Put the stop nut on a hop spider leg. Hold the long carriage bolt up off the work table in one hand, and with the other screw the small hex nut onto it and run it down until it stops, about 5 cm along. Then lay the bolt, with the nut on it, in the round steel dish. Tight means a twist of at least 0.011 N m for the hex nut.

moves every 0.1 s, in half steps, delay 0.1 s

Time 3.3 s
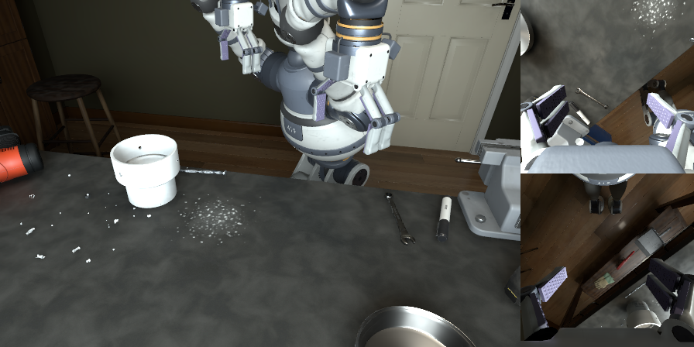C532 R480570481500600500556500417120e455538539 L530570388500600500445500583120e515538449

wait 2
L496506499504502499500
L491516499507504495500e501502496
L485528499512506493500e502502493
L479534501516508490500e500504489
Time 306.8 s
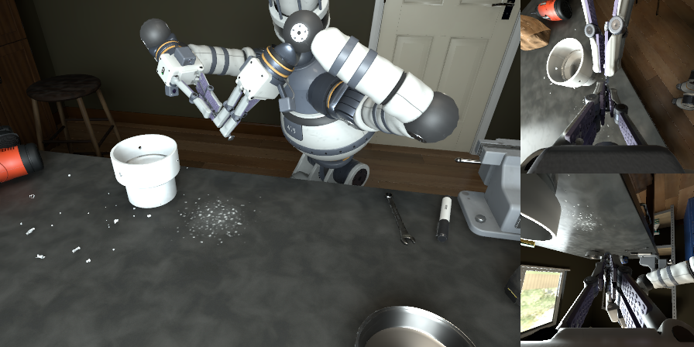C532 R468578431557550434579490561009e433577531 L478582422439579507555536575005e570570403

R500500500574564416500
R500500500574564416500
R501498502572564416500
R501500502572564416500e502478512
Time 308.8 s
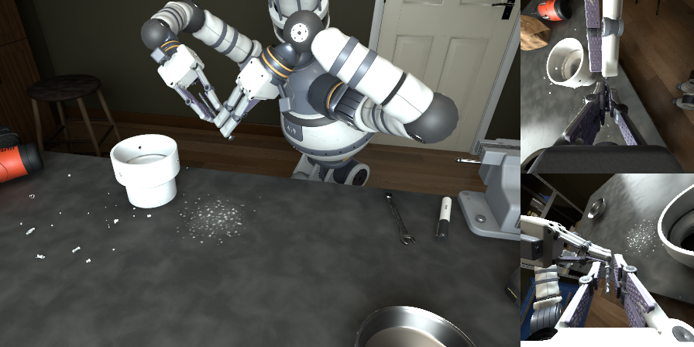C532 R469578431557550434427567488021e443551536 L478582422439579507555536575005e570570403

hold
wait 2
R501500502473476531500
R501500502448454562500
R500500500434442577500
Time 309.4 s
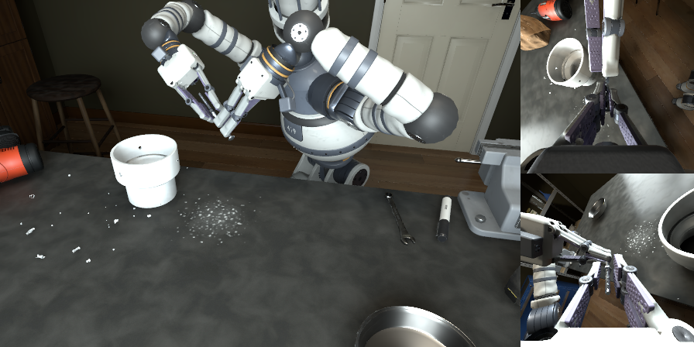C532 R469578432557550434423561480021e442551537 L478582422439579507555536575005e570570403

R500500500431440580500e478532497
R500502500431440580500
R498502501433440578500
R498502501433440578500
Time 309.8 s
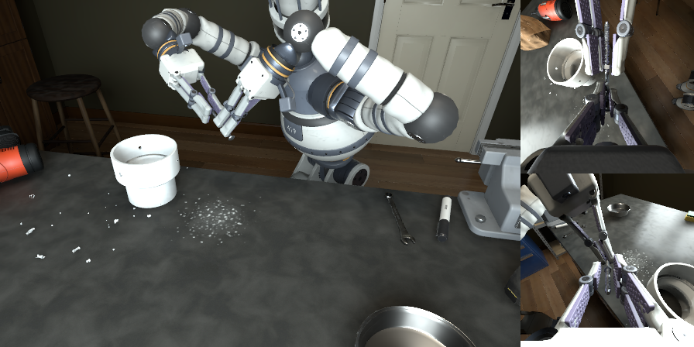C532 R469578432556550434430486430021e438558537 L478582422439579507555536575005e570570403

R500500500433440578500
R500500500431440579500e485534493
R500500500431440579500
R498502501433440578500
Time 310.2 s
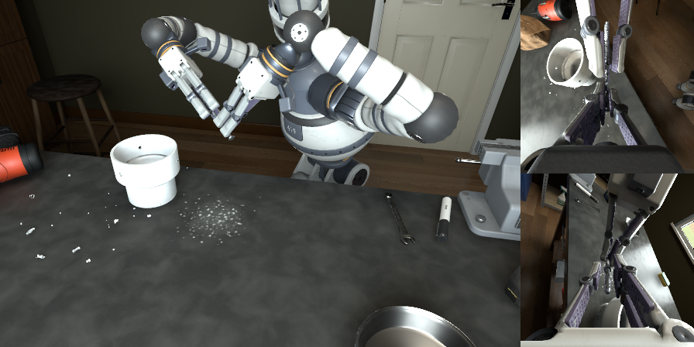C532 R469578432557550434478432430021e435563536 L478582422439579507555536575005e570570403

R500500500431440580500
R499500498431440580500e492532490
R499500498433440580500
R499500498433440578500
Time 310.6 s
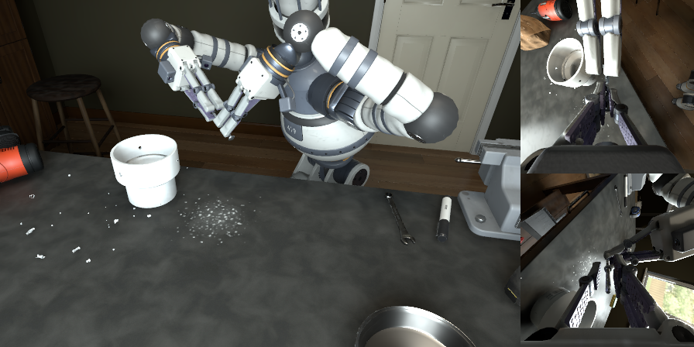C532 R468578432557550434551416481021e433570534 L478582422439579507555536575005e570570403

R499500498431440579500
R500500500431440579500e496530489 Le500500500
R500500500433442580480
R500500500433442580500
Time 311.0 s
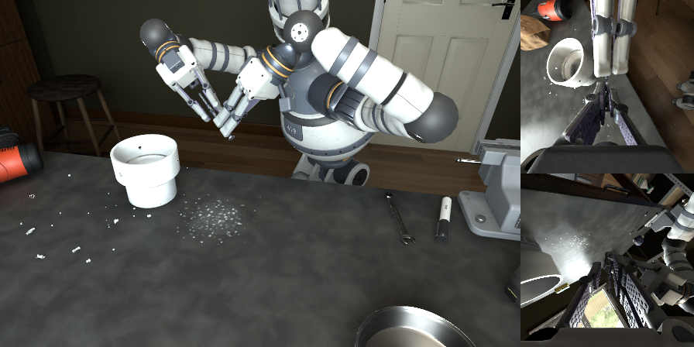C532 R468578432557549434581453535021e433574532 L478582422439579507555536575005e570570403

R502500499440448569500
R501500497485486516500e501510496
R499500498532528460500
R500500500561554429500
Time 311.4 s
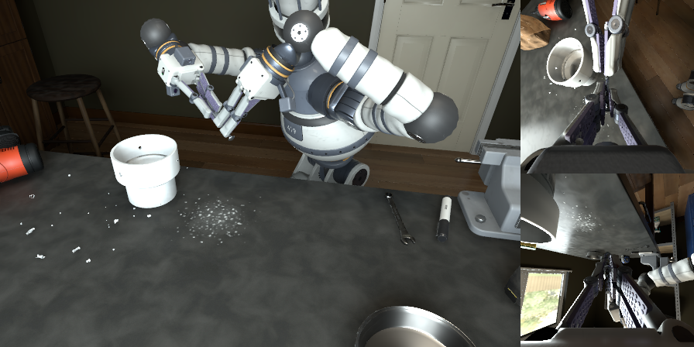C532 R468578431557550434577497564009e433577531 L478582422439579507555536575005e570570403

R500500500569560421500e502480510
R500500500569560421500
R500502500569560421500
R500500500569562420500
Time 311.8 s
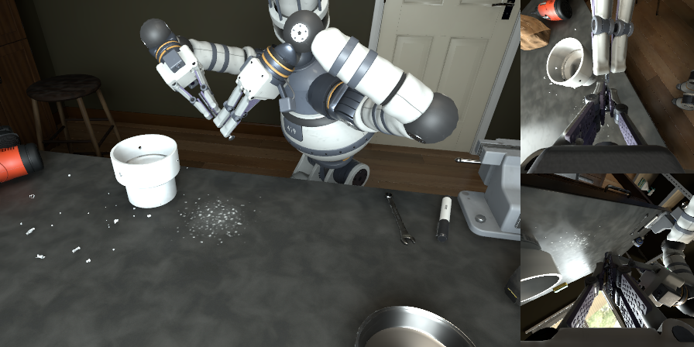C532 R468578431557550435574435515008e433572533 L478582422439579507555536575005e570570403

R501502502569560420500e503476509
R500502500567560422500
R500500500563556428500
R500502500542538453500
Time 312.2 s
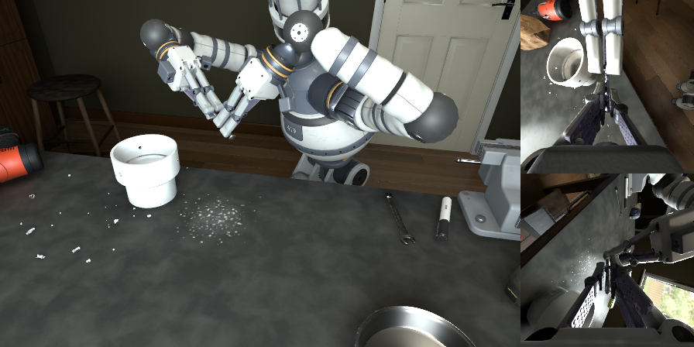C532 R469578432557549434523414455008e434567535 L478582422439579507555536575005e570570403

R500500500518516480500
hold
hold
R499500498500500500522
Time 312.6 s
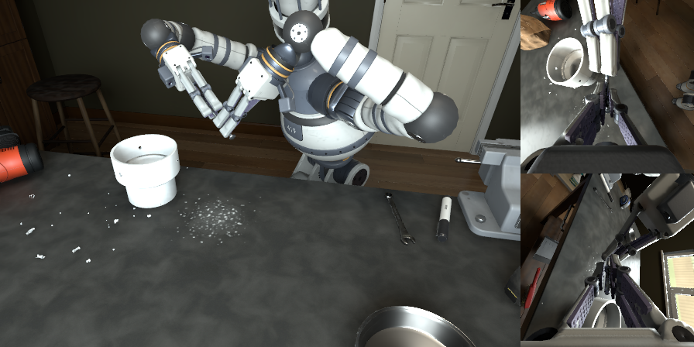C532 R469578432557549434504418442008e434565535 L478582422439579507555536575005e570570403

hold
hold
R500502500
hold
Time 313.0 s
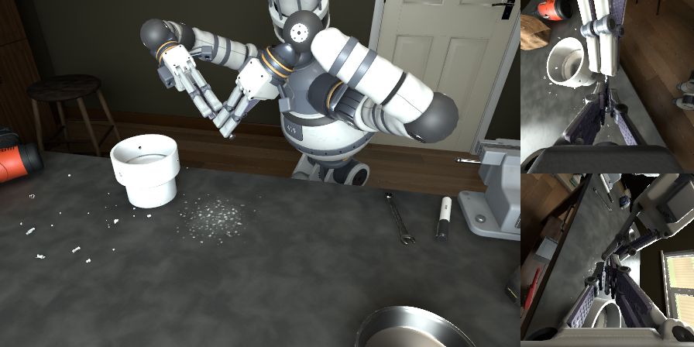C532 R469578432557549434504418442014e435566535 L478582422439579507555536575005e570570403

hold
hold
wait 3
R498498501
R494494507
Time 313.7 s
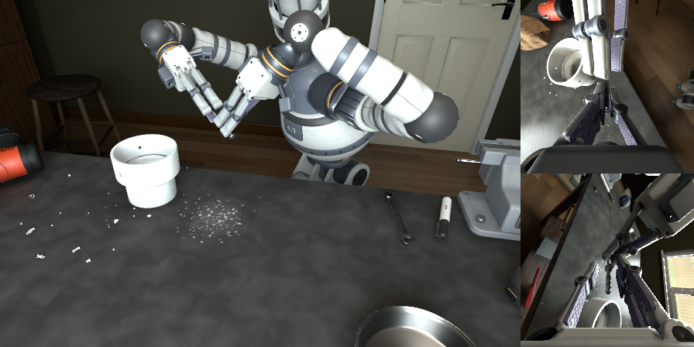C532 R469578432557549434504418442030e434565535 L478582422439579507555536575005e570570403

R488490515
R479482525 L500500494
R470474534497498503500e489502528 L499500485
R467474538488490515500 L500498472
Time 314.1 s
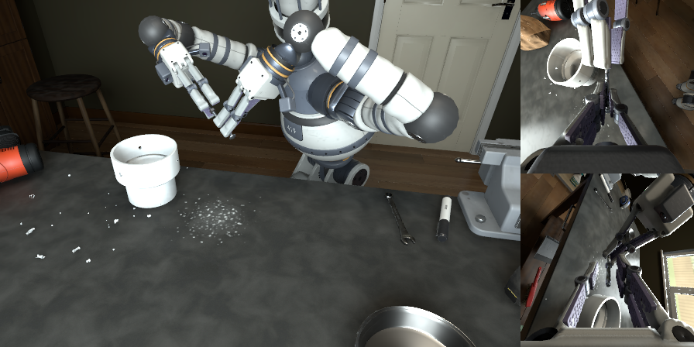C532 R465575435557549434505418443030e433565539 L478582422439579507556536575005e570570403

R468478540481482524500 L501498457498498501500
R470482534472474534500 L507500431497492497500
R473488531467470538500 L514506410494488496500
R479492523472474534500 L521508388491482493500
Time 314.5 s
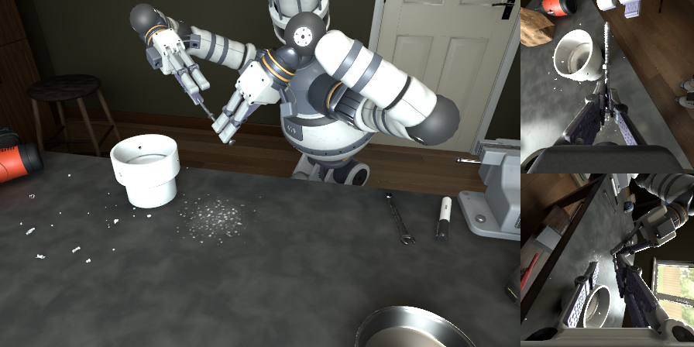C532 R459571443557549434527413458030e431567544 L479582411440579505554536576005e571572403

R487494516481482524500 L527512371488476490500
R494496507491490512500 L533514358485472488500
R499500503497496503500 L536516355485470488500
L536514355485470488500e486502497
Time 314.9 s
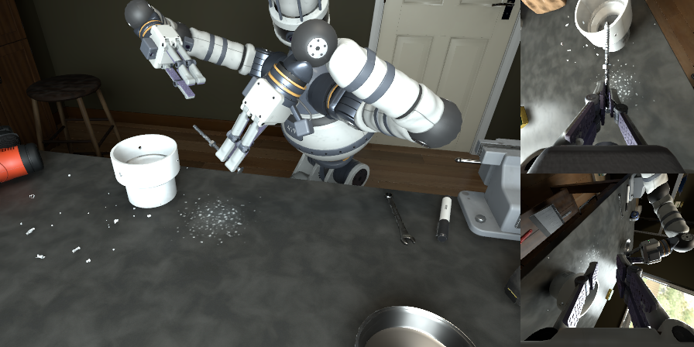C532 R456570446557550434543414472030e430568545 L484585385445583491544539581005e572572403

L536512353484470487500e478498497
L534514354483470487500e469494496
L536514355483470487500
L545516360484470487500
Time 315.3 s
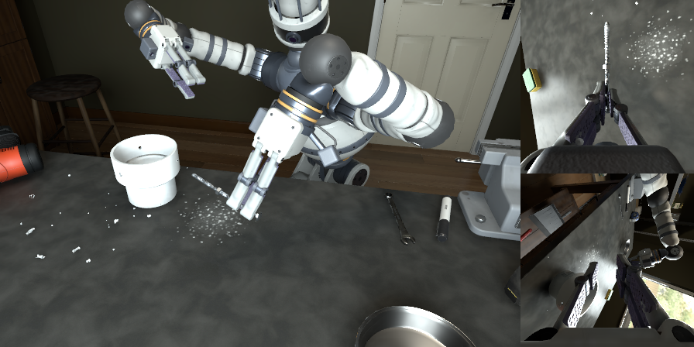C532 R456570446557550434543414473030e430568545 L491587356456586474532542585005e566571402

L555514371485470488500
L574514394487472488500
L594514414489472487500
L613514435493474486500
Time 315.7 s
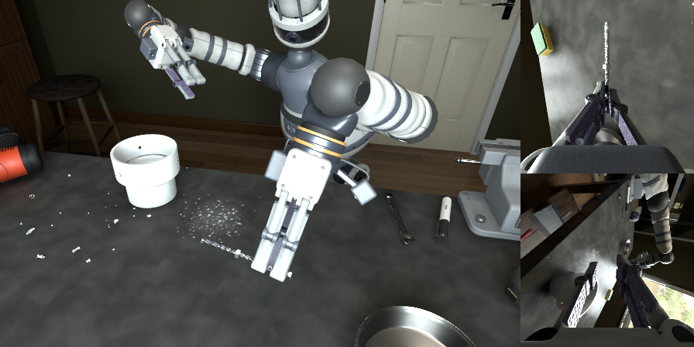C532 R456570446557550434543414472030e430568545 L504591332470587460520546586005e561570402

L626516450496474484500
L634516458498474484500e533514498
L632516460499474485500
L619516463499478485500
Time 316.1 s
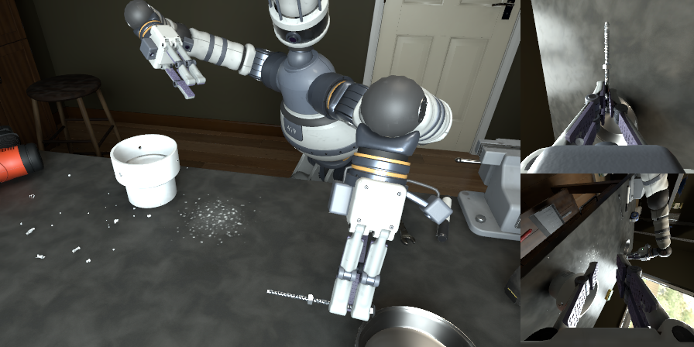C532 R456570446557549434543414472030e430568545 L529594322486588455509547588005e568572402

L604512469498480488500
L577508476498484490500
L554506485500490494500
L529502492499494496500
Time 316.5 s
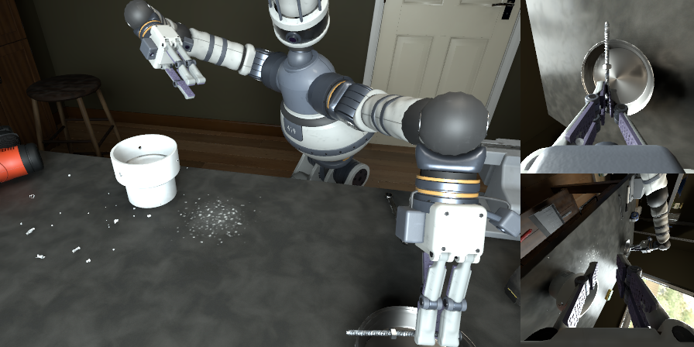C532 R457570446557550434543414472030e430568545 L547596317497588453502547588005e569572402

L513500495
L506500498
hold
L500500500
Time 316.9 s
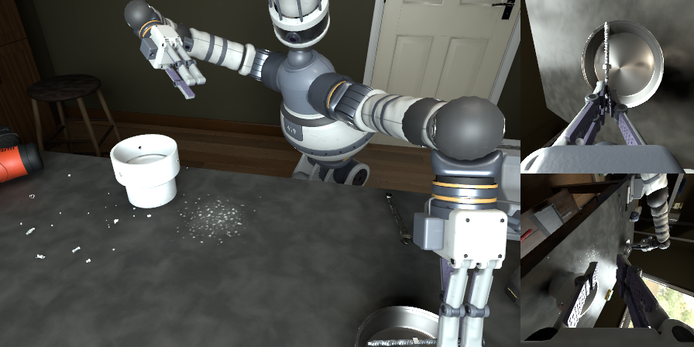C532 R457570446557550434543414472030e430568545 L551597316499588453500547588005e570572402

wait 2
L499508498503502501500
L499516498
L501528497504502505500
L503536497505502507500
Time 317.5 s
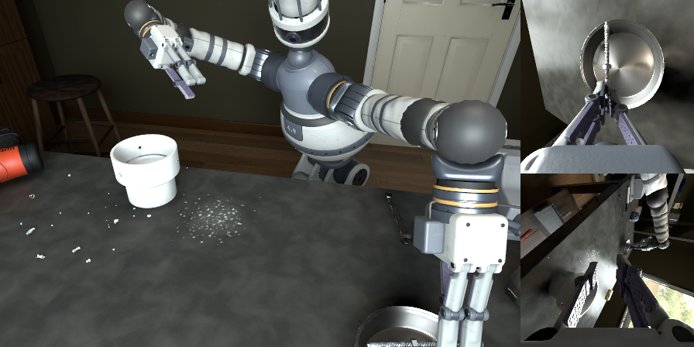C532 R456570446557550434543414472030e430568545 L551599315499589454501546589005e570573402

L503536497504504505500
L501530497501502504500
L499522498
L500518500
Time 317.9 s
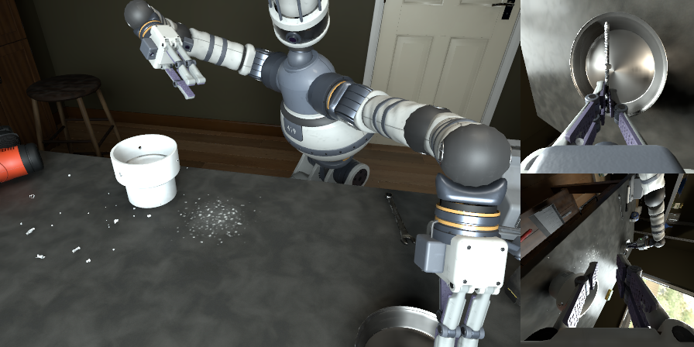C532 R456570446557550434543414472030e430568545 L551606315495590456501544590005e572576401

L500514500
L500510500500500500512
hold
hold
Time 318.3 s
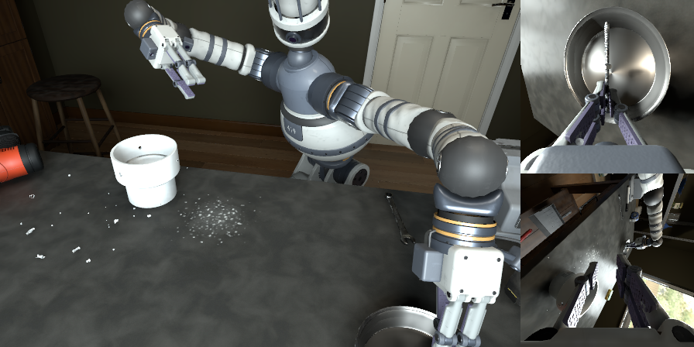C532 R456570446557550434543414472030e430568545 L551608315495589456501545590005e573577402

hold
hold
L500502500
hold
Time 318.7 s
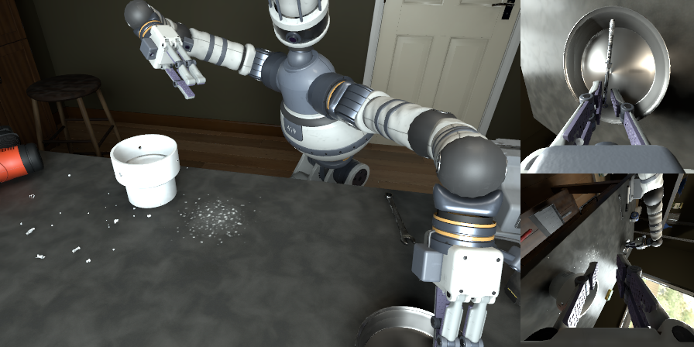C532 R456570446557550434543414472030e430568545 L551608315495590456501544590017e573577401

hold
L501496502
L501488504
L501474508
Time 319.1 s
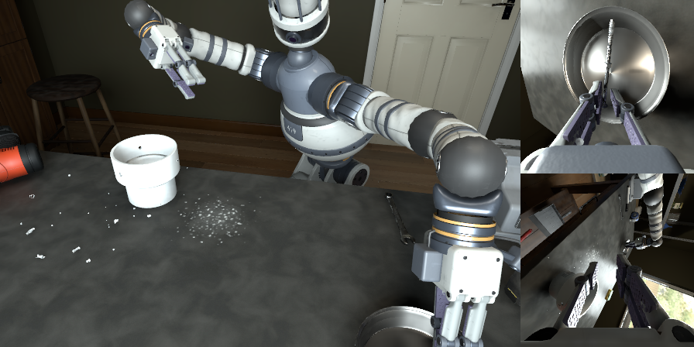C532 R456570446557550434543414472030e430568545 L551608315495590456501544590018e574577402

L501462515498500501500
L499446522494500500500
L501434527491500499500e524502506
L501426532491500499500
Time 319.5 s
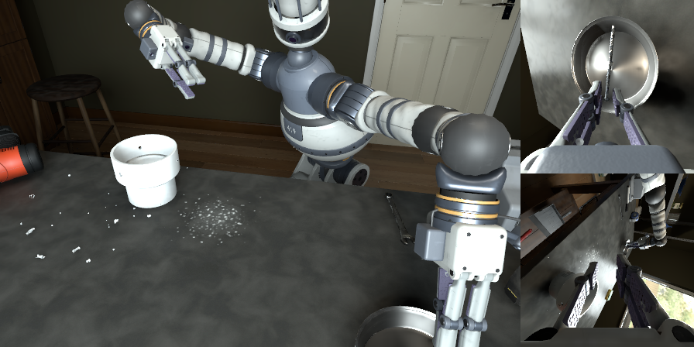C532 R457570446557550435543414472030e430568545 L551599318494588453501547588018e577576403

L501428532494500500500
L501442525
L500460517e489486498
L499482509
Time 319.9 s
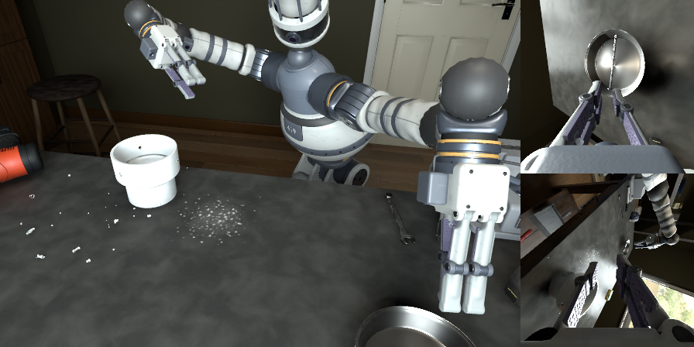C532 R457570446557549435543414473030e430568545 L551587323494586450501551586018e579574404

L499496503
hold
hold
hold
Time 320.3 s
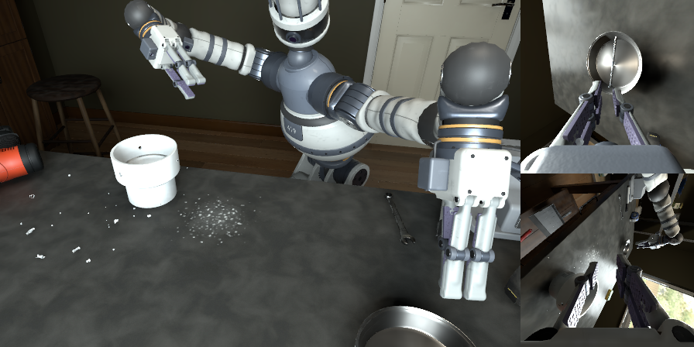C532 R457570446557550434543414472030e430568545 L551584325494586450501550587018e578574404

hold
hold
hold
hold
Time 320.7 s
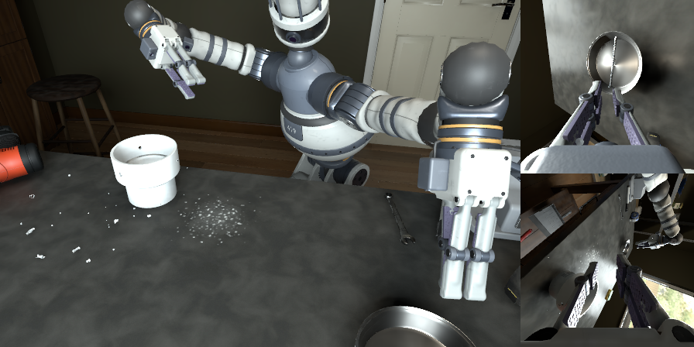C532 R457570446557550434543414472030e430568545 L551584325494586450501550587018e578574404

hold
hold
hold
hold
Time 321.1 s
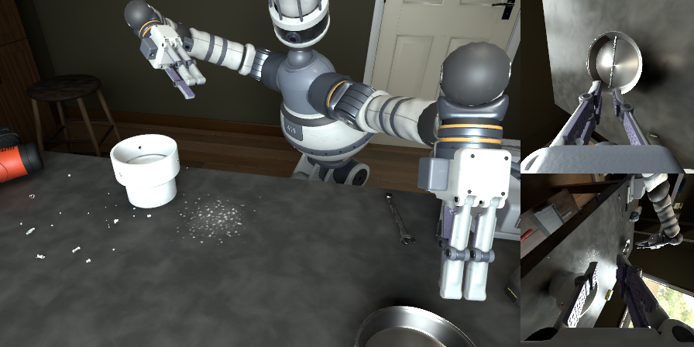C532 R456570446557550434543414472030e430568545 L551584325494586450501550587018e577574404

hold
hold
hold
hold
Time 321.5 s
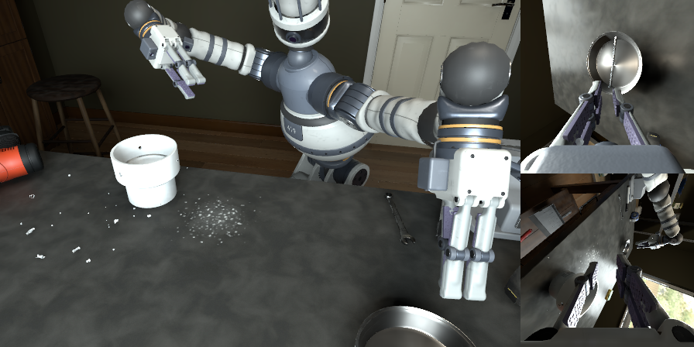C532 R456570446557550434543414472030e430568545 L551584325494586450501550587018e577574404

done
